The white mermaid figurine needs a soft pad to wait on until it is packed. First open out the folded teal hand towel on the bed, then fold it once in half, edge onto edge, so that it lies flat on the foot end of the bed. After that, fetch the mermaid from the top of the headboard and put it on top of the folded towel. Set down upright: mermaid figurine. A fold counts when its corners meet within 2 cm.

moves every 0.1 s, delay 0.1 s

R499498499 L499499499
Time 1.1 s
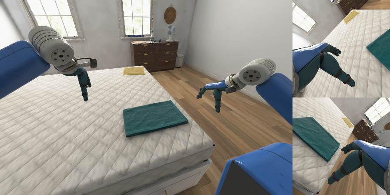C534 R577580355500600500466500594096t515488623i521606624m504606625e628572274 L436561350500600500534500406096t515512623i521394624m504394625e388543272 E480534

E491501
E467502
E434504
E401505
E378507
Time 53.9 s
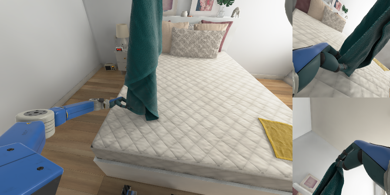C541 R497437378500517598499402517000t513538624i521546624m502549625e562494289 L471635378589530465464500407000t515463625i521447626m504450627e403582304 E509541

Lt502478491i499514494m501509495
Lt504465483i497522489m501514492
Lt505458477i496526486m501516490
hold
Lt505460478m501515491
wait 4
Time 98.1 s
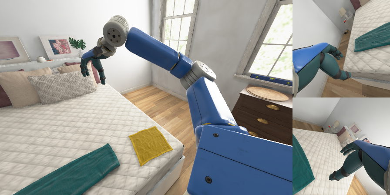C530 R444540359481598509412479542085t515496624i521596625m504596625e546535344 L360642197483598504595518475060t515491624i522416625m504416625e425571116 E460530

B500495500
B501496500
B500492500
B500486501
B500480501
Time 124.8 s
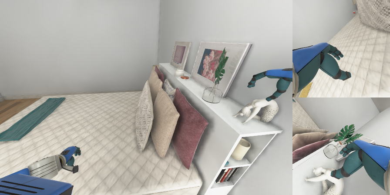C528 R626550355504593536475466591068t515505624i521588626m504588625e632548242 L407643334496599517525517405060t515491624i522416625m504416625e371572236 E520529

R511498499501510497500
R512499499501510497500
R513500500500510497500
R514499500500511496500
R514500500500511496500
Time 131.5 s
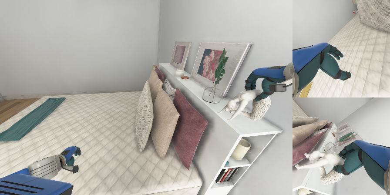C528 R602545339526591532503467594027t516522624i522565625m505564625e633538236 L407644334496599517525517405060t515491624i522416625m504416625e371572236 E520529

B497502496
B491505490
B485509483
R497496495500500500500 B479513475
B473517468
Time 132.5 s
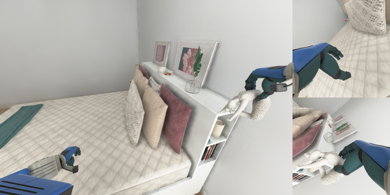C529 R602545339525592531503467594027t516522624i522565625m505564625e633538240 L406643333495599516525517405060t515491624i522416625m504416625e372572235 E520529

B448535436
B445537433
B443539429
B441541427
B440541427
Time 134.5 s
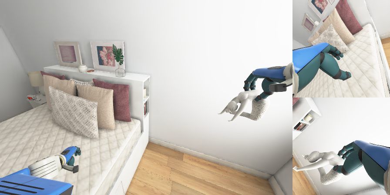C528 R603545340525591531503467594027t516522624i526564625m505565625e634538238 L407644334496599517525517405060t515491624i522416625m504416625e372572236 E520529

B496502496
B497500499
B495500500
Rt506537486i494473488 B491500501
B486501501
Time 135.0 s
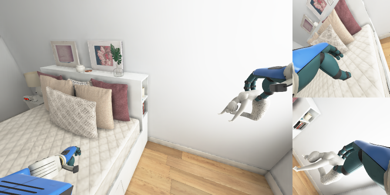C529 R603545339525592531503467594027t516522624i526564625m505565625e632538235 L407644333495599516525517405060t515491624i522416625m504416625e371572236 E520529

R497495495 B481501500
Rt502537486i503474490m500490495 B478501500
B474501500
Rt498536486m501491496 B470502500
B467502500
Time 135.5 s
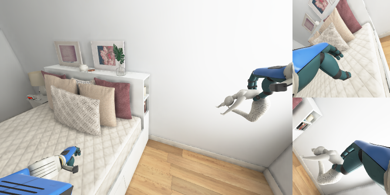C529 R602545339525592531503467594025t522523624i515565625m503562624e633538237 L407644333496599516525517405060t515491624i522416625m504416625e372572237 E520529

Rt496535487i505473489 B463502500
B460502500
B456502500
Rt496535487i505472489 B453502500
B450502500
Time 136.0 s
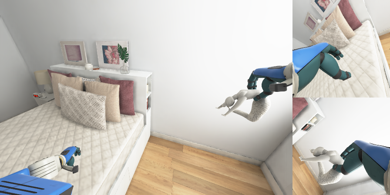C529 R602545339525592531503467594026t519523624i515566625m504563625e634538238 L407644333496599516525517405060t515491624i522416625m504416625e372572238 E520529

B447503500
Rt497535486m501489495 B444503500
B441503500
B439503500
Rt499535487i504472488 B437503500
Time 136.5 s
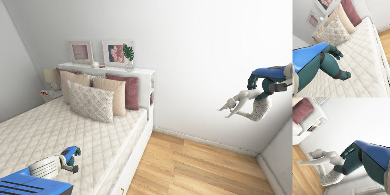C529 R602545339525592531503467594027t515523624i515565625m503563625e634538238 L407644333496599516525517405060t515491624i522416625m504416625e372572239 E520529

B434503501
B432503501
Ri494479491m500486494 B430504500
Rt511535488i492483493m500485494 B430504500
B427504500
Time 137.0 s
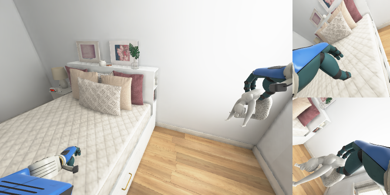C528 R602545339525592531503467594024t505523622i527559624m505565625e633538236 L407644334496599517525517405060t515491624i522416625m504416625e371572236 E520529

Rt514535488i496480492 B426504500
Ri497478491m501486494 B425504500
B425503500
B423503500
Rt509536487i496477489 B423504500
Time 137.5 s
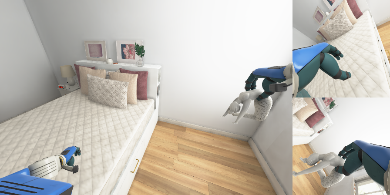C529 R602545339525592531503467594025t511523623i524562625m504564625e634538239 L407644333496599516525517405060t515491624i522416625m504416625e373572240 E520529

B423504500
Rt510536486i497476489 B423504500
B424504500
Rt507537486m500490495 B424504500
B424504501
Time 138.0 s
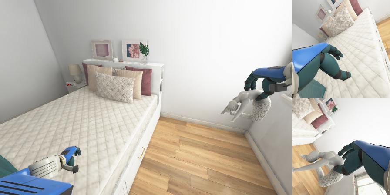C528 R602545339525592531503467594025t515522624i527562625m505563625e634538239 L407644334496599517525517405060t515491624i522416625m504416625e372572240 E520529

B426504501
B426504500
B428503500
Rt508537486i491476489m501488494 B429503500
B431503500
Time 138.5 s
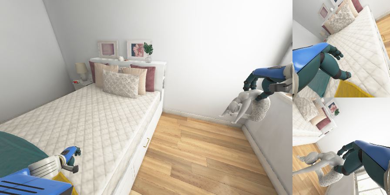C528 R602545339525592531503467594025t514522624i529562625m504563625e634538239 L407644334496599517525517405060t515491624i522416625m504416625e373572240 E520529

B434504500
Rt506537486i501475489m501491496 B436503500
B437503500
B439503500
Rt501537486i495474488 B442503500
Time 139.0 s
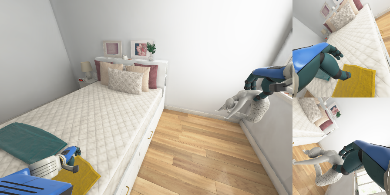C528 R602545340525592531503467594025t519522624i526563625m505561624e634538239 L407644334496599517525517405060t515491624i522416625m504416625e372572239 E520529

B445503500
B448503500
B451503500
B454502500
B458502501
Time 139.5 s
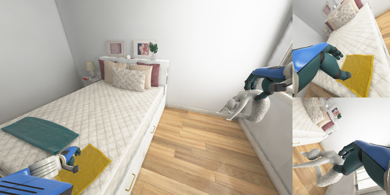C528 R603545340525591531503467594025t517522624i525563625m505562624e633538236 L407644334496599517525517405060t515491624i522416625m504416625e371572237 E520529

B462502501
B465502500
B468501500
B472501500
B476501500
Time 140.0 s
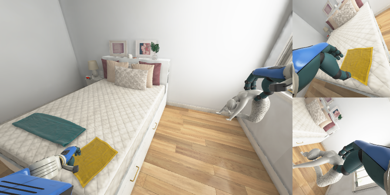C528 R603545340525592531503467594025t517522624i525563625m505562624e634538237 L407644334496599517525517405060t515491624i522416625m504416625e372572238 E520529

B480501500
B484501500
B487501500
B491501500
B495500500
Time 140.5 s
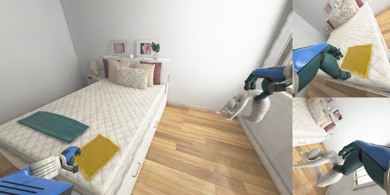C528 R602545340525592531503467594025t517522624i525563625m505562624e633538236 L407644334496599517525517405060t515491624i522416625m504416625e371572237 E520529

Rt504537486i495473487
hold
hold
Ri499474488m500491497
hold
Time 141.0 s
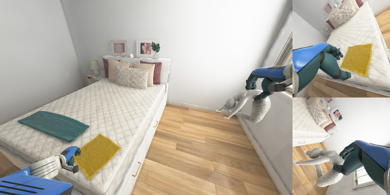C529 R602545340525592531503467594025t518522624i520564625m505562624e632538236 L407644334496599516525517405060t515491624i522416625m504416625e371572236 E520529

Rt503537486i501475489m500492497
Rt501537486i505476490
hold
hold
Rt501536486i498473488 B497503500
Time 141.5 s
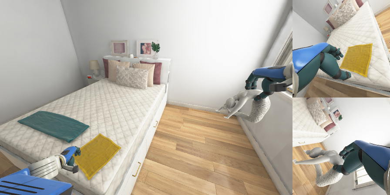C528 R602545339525592531503467594025t517523624i523564625m504562625e633538236 L407644334496599517525517405060t515491624i522416625m504416625e371572236 E520529

B488511502
B475521504
B466529505
B463533505
B466530505
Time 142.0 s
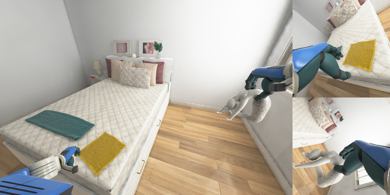C528 R601545339524592531503467594025t515523624i521564625m504563625e632538237 L405643333495599516525517405060t515491624i522416625m504416625e370572237 E520529

B474522504
B487510502
B497504500
B502506500
B501514500
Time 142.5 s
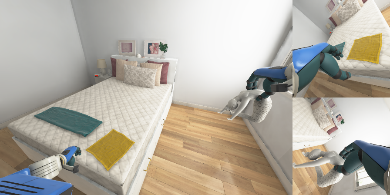C529 R604544339526591531503467594025t515523624i521564625m504563625e635538235 L409644333496599517525517405060t515491624i522416625m504416625e373572236 E520529

B501522500
B501530501
B501537501
B500543501
B500547500
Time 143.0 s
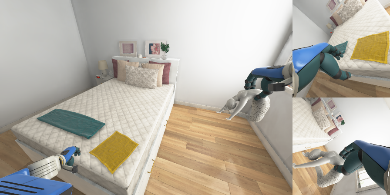C528 R601545340525592532503467594025t515523624i521564625m504563625e633538236 L406643334495598517525517405060t515491624i522416625m504416625e372572236 E520529

B501551500
B501556501
B501560501
B501564501
B501568501
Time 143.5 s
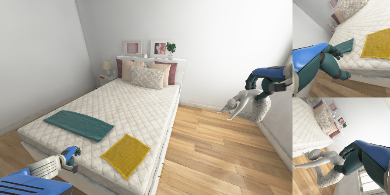C528 R602545340525592532503467594025t515523624i521564625m504563625e634538235 L406643334495598517525517405060t515491624i522416625m504416625e373572235 E520529

B501569501
B501572501
B501573501
B501574501
B501573501
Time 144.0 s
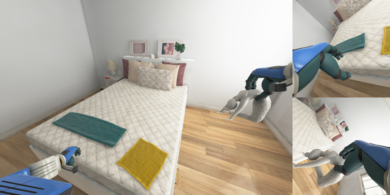C528 R602545339525592531503467594025t515523624i521564625m504563625e636538234 L407643334496599517525517405060t515491624i522416625m504416625e374572235 E520529

B501572501
B501570501
B501568501
B501566501
B501563501
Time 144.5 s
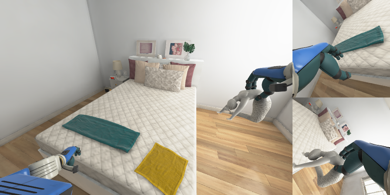C529 R602545339525592531503467594025t515523624i521564625m504563625e636538234 L407644334496599516525517405060t515491624i522416625m504416625e375572235 E520529

B501559501
B501554501
B501549500
B500543500
B500537501
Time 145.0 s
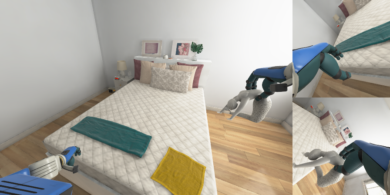C529 R603545339526592531503467594025t515523624i521564625m504563625e634538235 L408644333496599516525517405060t515491624i522416625m504416625e372572236 E520529

B500532501
B501525500
B501518500
B500511500
B500505500
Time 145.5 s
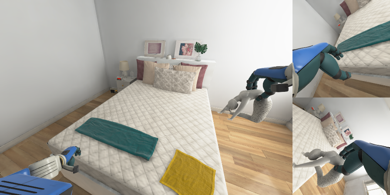C529 R603545339526592531503467594025t515523624i521564625m504563625e635538234 L408644333496599516525517405060t515491624i522416625m504416625e373572235 E520529

B500504500
B500508500
B500515500
B501522499
B501529499
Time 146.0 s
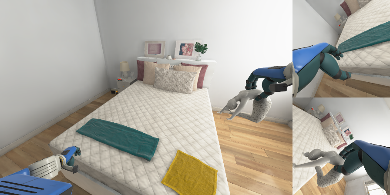C528 R602545340524592532503467594025t515523624i521564625m504563625e631538236 L406643334495598517525518405060t515491624i522416625m504416625e369572237 E520529

B501535499
B502541499
B502546499
B502550499
B502554499
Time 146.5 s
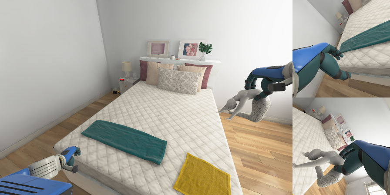C528 R602545340525592531503467594025t515523624i521564625m504563625e634538236 L406643334495599517525517405060t515491624i522416625m504416625e372572235 E520529

B502559498
B502563498
Rt505536487m501490496 B502566499
B503569499
B503572498
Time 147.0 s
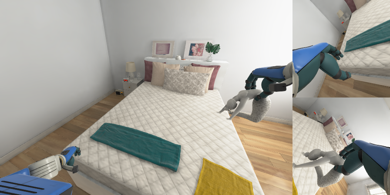C528 R602545340525592531503467594025t515523624i521564625m504563625e635538235 L406643334495598517525517405060t515491624i522416625m504416625e373572235 E520529

B503572498
B502573498
B502574498
B503573498
B503572499
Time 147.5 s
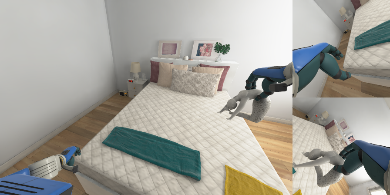C528 R602545339525592531503467594025t516523624i521564625m505563625e632538236 L407644334496599517525517405060t515491624i522416625m504416625e371572236 E520529

B503572499
B502569498
B502567498
B502565498
B503561499
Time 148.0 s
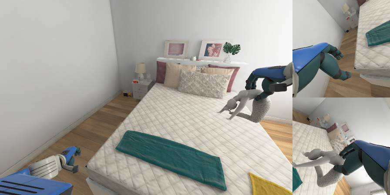C529 R603545339525592531503467594025t516523624i521564625m505563625e636538234 L407644334496599516525517405060t515491624i522416625m504416625e375572235 E520529

B502557499
B502553499
B502548499
B502542499
B501536499
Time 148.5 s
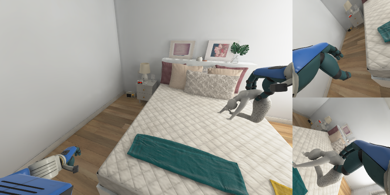C529 R603545339525592531503467594025t516523624i521564625m505563625e636538234 L408644333496599516525517405060t515491624i522416625m504416625e374572235 E520529

B501531499
B501525499
B501518500
B500511500
B500505500
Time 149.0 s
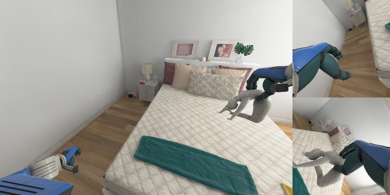C529 R603545339526592531503467594025t516523624i521564625m505563625e635538234 L408644333496599516525517405060t515491624i522416625m504416625e373572235 E520529

hold
hold
hold
hold
hold
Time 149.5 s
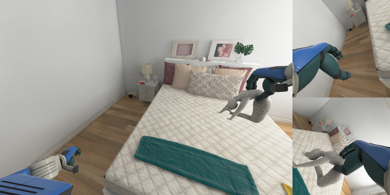C528 R603545339525592531503467594025t516523624i521564625m505563625e633538235 L407643334495599517525517405060t515491624i522416625m504416625e371572236 E520529

hold
hold
hold
hold
R499509501
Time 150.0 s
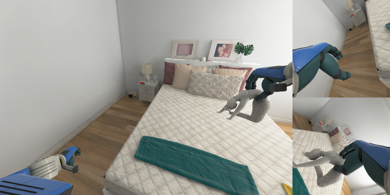C528 R602545339525592531503467594025t516523624i521564625m505563625e633538236 L407644334496599517525517405060t515491624i522416625m504416625e371572236 E520529

R497521504501500499500
R494534508
R493541510501501499500
R493547512501501498500
R493549512502501498500
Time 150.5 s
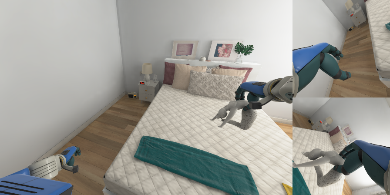C528 R600561344527591532503466594025t516523624i521564625m505563625e633544238 L407644334496599517525517405060t515491624i522416625m504416625e371572236 E520529

R492551512502501498500m500491497e499524511
R492550512
R492550512501501498500
R492550512502501498500
R492550512502501498500
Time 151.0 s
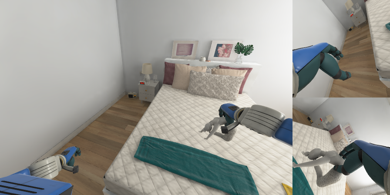C528 R596590351531589534504463593025t516523624i521564625m504563625e632558244 L407644334496599517525517405060t515491624i522416625m504416625e371572236 E520529

R492551512501500498500e491531513
R492550512501500498500e489529514
R492550512502501498500e487531513
R492549512502501498500e485533512
R492550512502501498500e483532512
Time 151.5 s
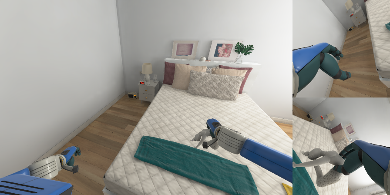C528 R592617359535587536504461592025t516523624i521564625m504563625e627575251 L407644333496599517525517405060t515491624i522416625m504416625e371572236 E520529

R493550512e482531511
R493550512502500498500e480531511
R493550511502501498500e478531510
R494550511502501498500e476529510
R495550510e474528509
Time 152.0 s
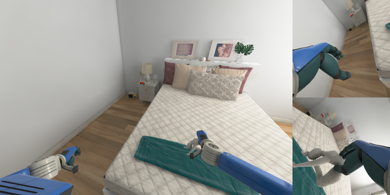C529 R588645366538584538504458591025t516523624i521564625m504563625e616592257 L407643333496599516525517405060t515491624i522416625m504416625e371572236 E520529

R497551508e474526507
R499548506e474524506
R501544504e476521506
R501537502e479516505
R501529501
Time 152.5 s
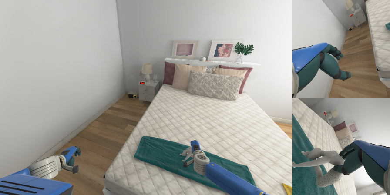C529 R587672370539584538503458590025t516523624i521564625m504563625e603605261 L407644333496599517525517405060t515491624i522416625m504416625e371572236 E520529

R501518501
R501511500
hold
hold
R501497499
